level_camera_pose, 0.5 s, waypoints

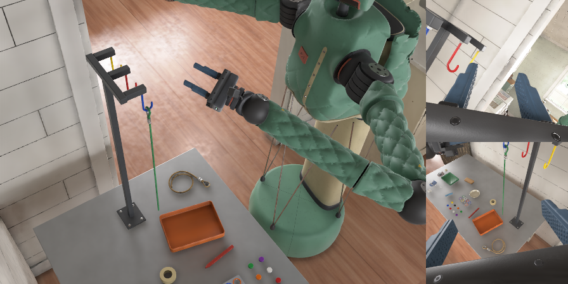R -44 875 1400, -15 50 -85, -98 -18 7, 110. L -29 944 1047, -89 -24 39, 46 -38 81, 50. Camera 1672, 2 76 65, 100 -3 0
R489719600485550415402482507110 L493736512411476539546462581050

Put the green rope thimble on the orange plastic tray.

L482747508402482497501482598050
